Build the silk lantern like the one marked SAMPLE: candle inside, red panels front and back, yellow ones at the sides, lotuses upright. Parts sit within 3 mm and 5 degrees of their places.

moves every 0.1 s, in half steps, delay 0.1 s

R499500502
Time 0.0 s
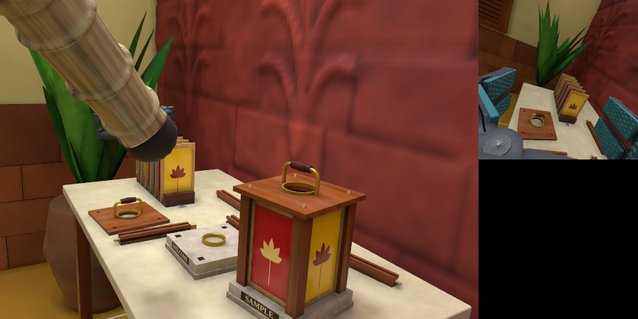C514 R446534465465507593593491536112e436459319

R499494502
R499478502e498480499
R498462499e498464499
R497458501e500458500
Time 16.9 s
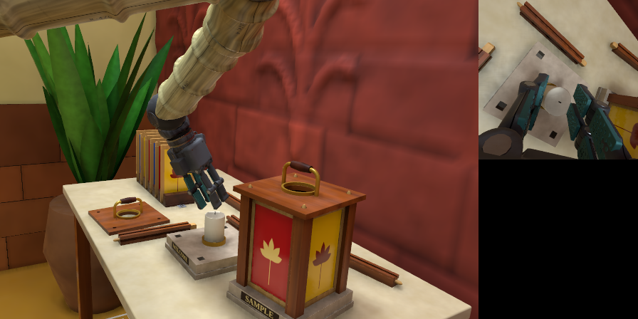C514 R485582488543590512576471442039e506467389

R512504531470478507500
R512504531471478506500
R512506533471478506500
R511508535470478507500
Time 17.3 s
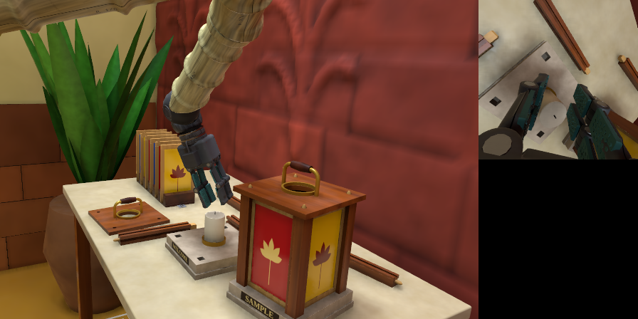C514 R488583495537593498586464463039e503463403

R511510535470478507500
R511510535472478507500
R511510535472478507500
R510512537471478508500
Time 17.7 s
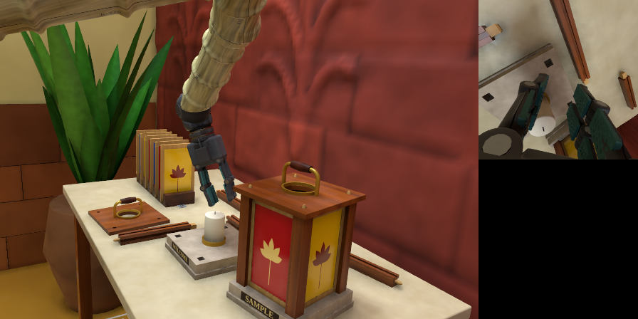C514 R491585503534593483592464487039e500464417

R510514537470480507500
R510514537470480507500
R510514537471478508500
R510514537472478507500
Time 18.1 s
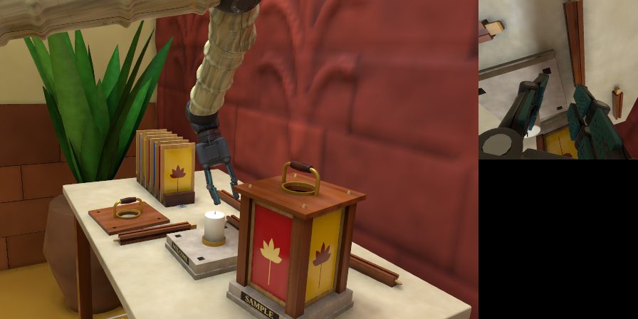C514 R493588511532589468595469509039e495469432

R511514535472478507500
R511516535471478508500
R511514535470478507500
R510516534471478506500
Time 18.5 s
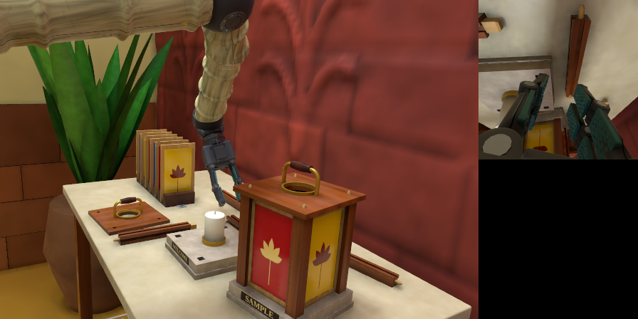C514 R496591519533583454593480531039e489476446

R510514534472478507500
R510514530474480508500
R509510524478484505500
R506508518485488502500
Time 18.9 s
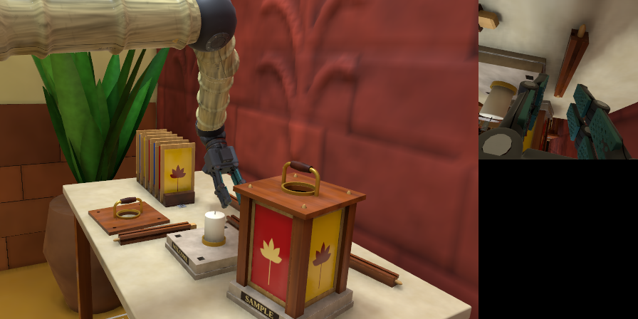C514 R499595526536574443587495548039e482484459

R503502511492492502500
R501500503
hold
hold
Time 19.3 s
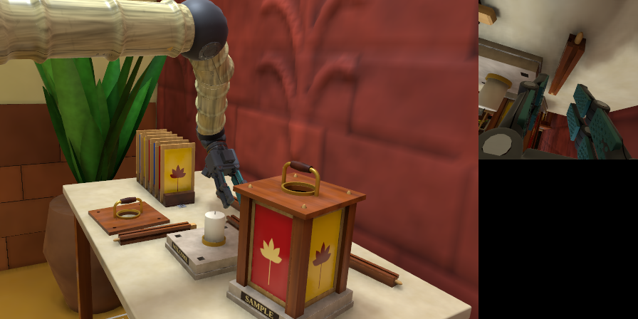C514 R499596529538570439584501554039e479487464

R499500502498500499500
hold
R500500500
hold
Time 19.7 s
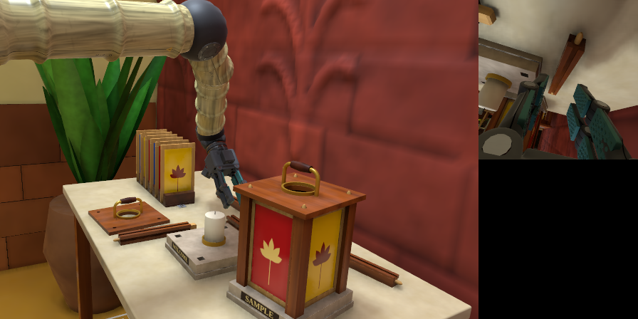C514 R499596529538569439584501554039e478488464

hold
R505520496
R510540492500502500500
R509550489
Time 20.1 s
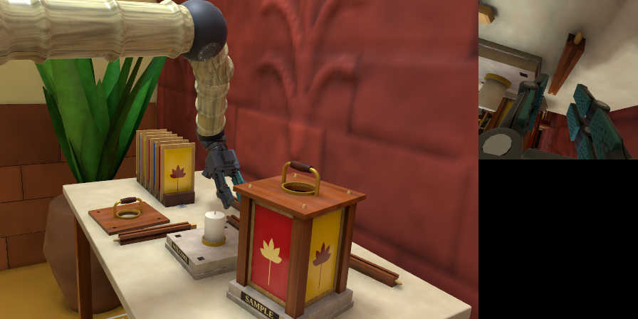C514 R500597528538569439584501554038e478489464

R508546491
R505538491
R503526495
R500514496
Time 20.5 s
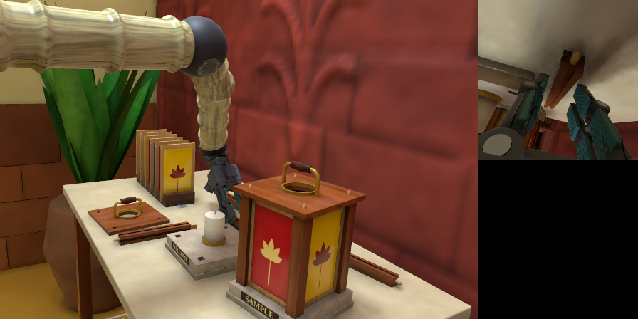C514 R502607526538569438585501553039e478496465

hold
R500498500
R499500502502500501461
hold
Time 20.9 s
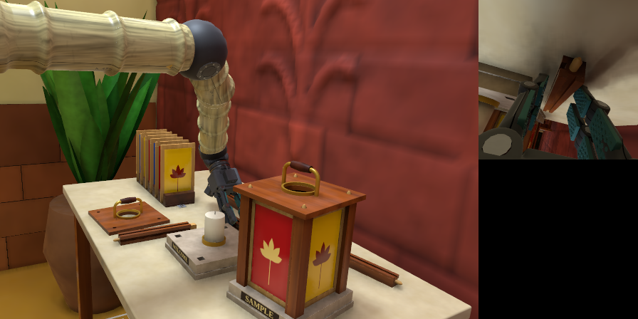C514 R502609526538569438585501553039e479497465

hold
hold
hold
hold
R500472500
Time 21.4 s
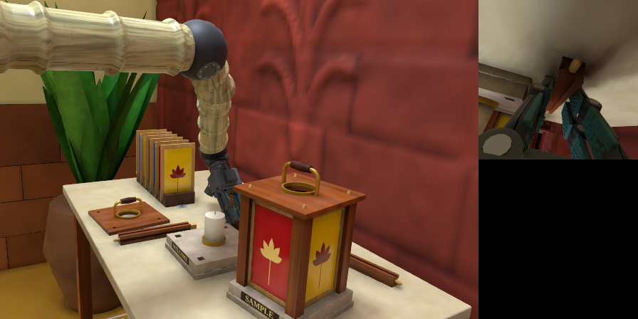C514 R502609526537570439585501553023e479497464

R499444497502500501500
R498422492512500507500
R497414486522500514500
R500418481527502517500
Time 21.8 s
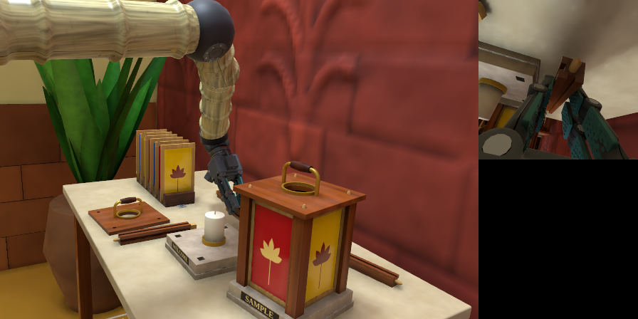C514 R502597525535575444585500553023e482488460

R496434479530502521500
R495444481531500522500
R495448481531500522500
R495454478531502522500
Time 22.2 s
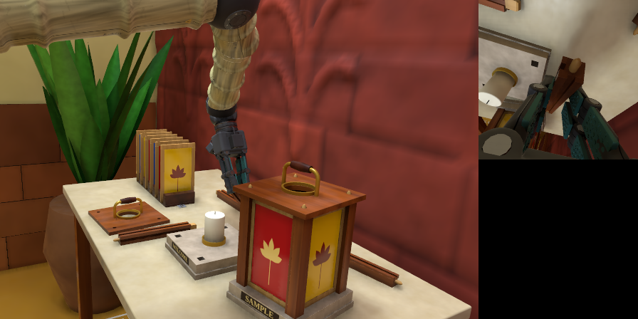C514 R501583521524590463584500554023e493473440

R496458476531502522500e541490391
R497462477532500520500e539500388
R497464477532500520500
R495464478531500522500
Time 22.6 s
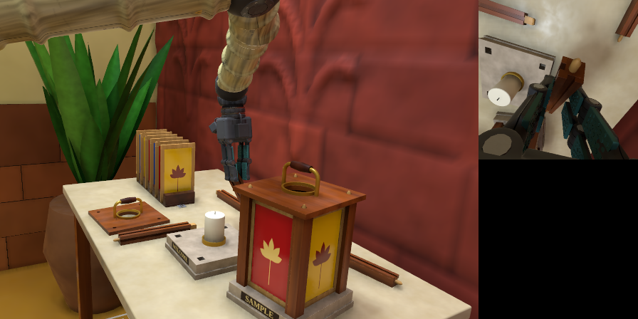C514 R500573516509599486585499553023e501470416

R494466480531500522500
R495468478532500520500
R496470476532500520500
R496472476531500522500
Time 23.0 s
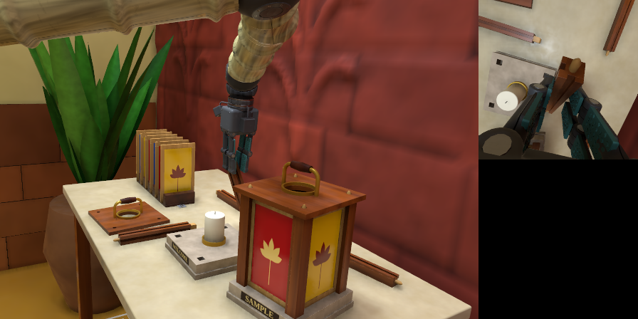C514 R498566511495599510585499553023e506472393

R495476478531500522500
R495478478532500520500
R495482478532500520500
R495484481534500521500
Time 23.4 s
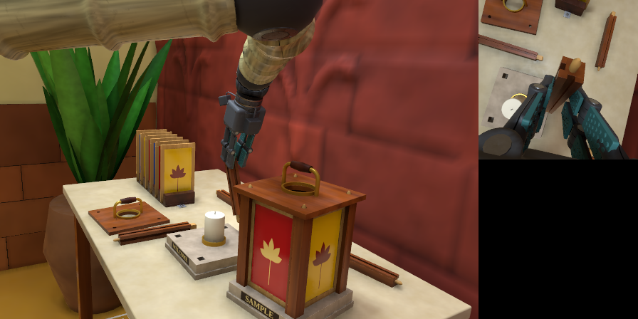C514 R497560506480592533585499553023e508480372

R495492481533500523500
R496500483530500521500
R497506489527500517500
R499510494520500513500
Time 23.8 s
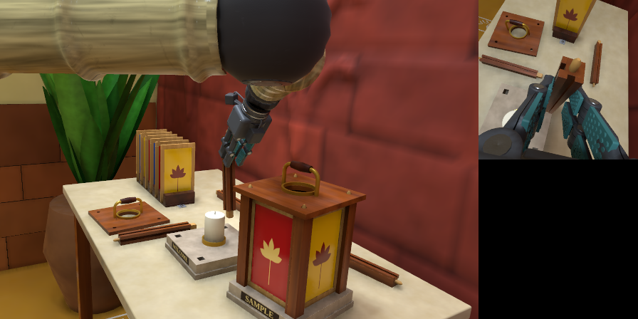C514 R496559503468579553585500553023e507491356

R499512497514500508500
R500508500507500504500
hold
hold
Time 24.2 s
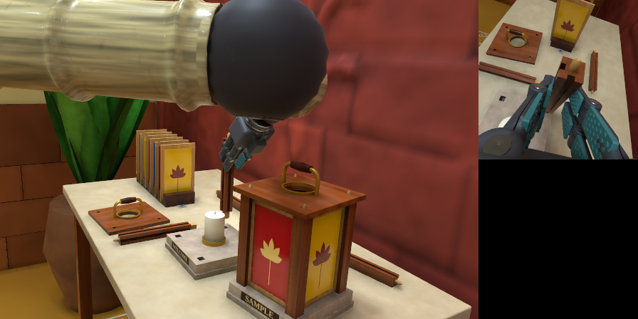C514 R496560502464572559585499553023e506499350

hold
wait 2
R496500502
hold
hold
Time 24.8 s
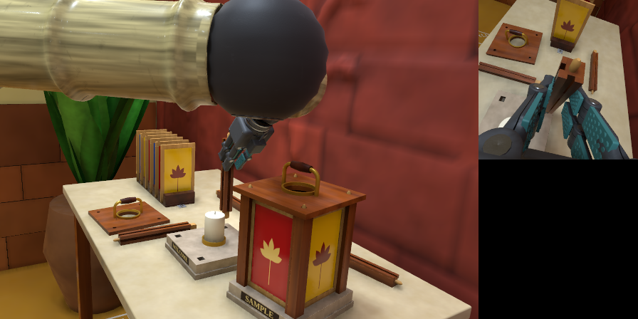C514 R496561502464572559585500553023e506499350

hold
R500508500502500501500
R499518502
R499522502
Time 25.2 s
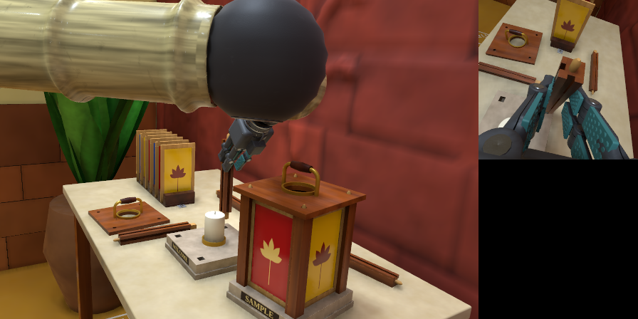C514 R496562502463571560585500553023e506499350

R499520502
R500516500
R498514499
R498514499
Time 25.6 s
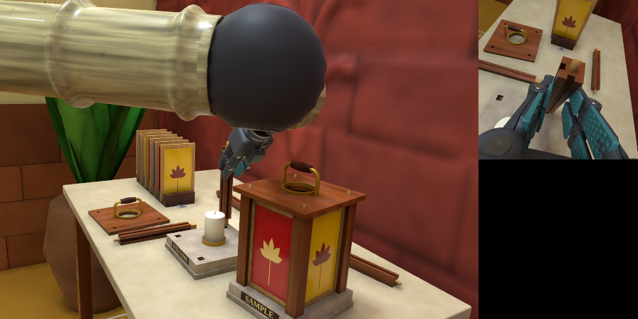C514 R496566502463571560585500553023e506502350

R499514502
R499516502
R499518502
R500520500
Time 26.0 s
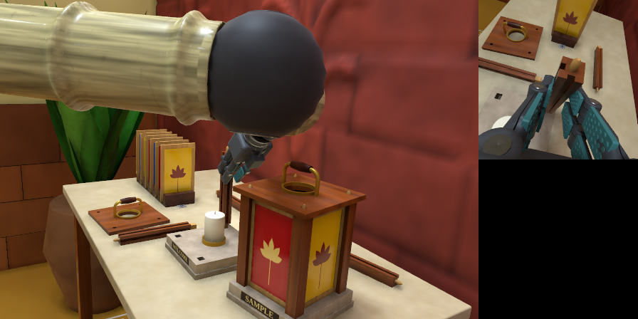C514 R496570502463571560585500553023e506503351

R500518500
R499512502
hold
hold
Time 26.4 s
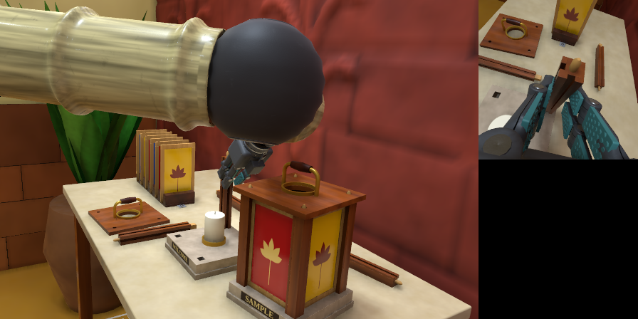C514 R496572502463571560585500553023e506505351

R497504501500500500521
hold
hold
hold
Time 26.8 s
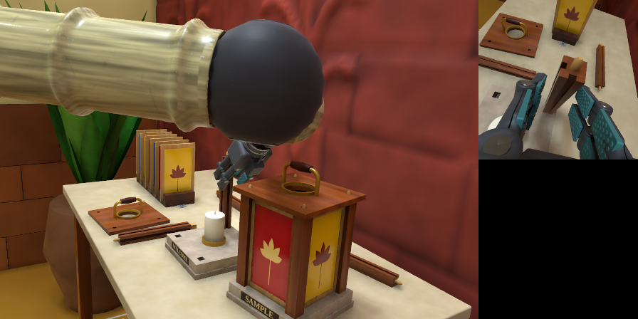C514 R496573503463571560585500553044e506505351

hold
hold
R508480486
R518460474
R530446467496504502500
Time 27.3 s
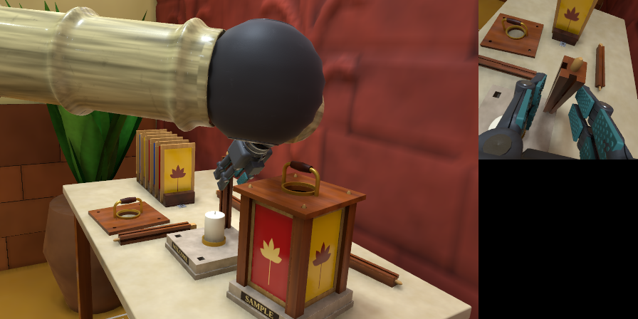C514 R496572501463571560585500553044e506504350

R539446467493510507508
R546462479489518514500
R546482493487524518500
R545496499484526518500
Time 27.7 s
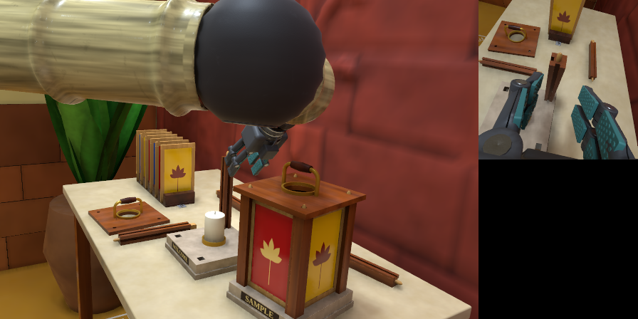C514 R505561495464572559589507546052e505499344

R544500501484528518500
R545502499484528518500
R542506497484528518500
R539506501484528518500
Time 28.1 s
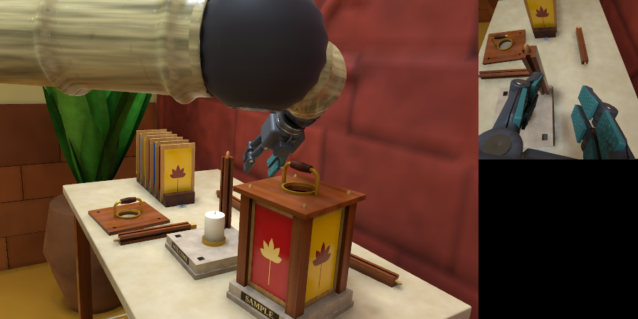C514 R515561495465574558594525525052e505496347

R539506501484528518500
R539508498484528518500
R538510495484528518500
R537510493484528518500
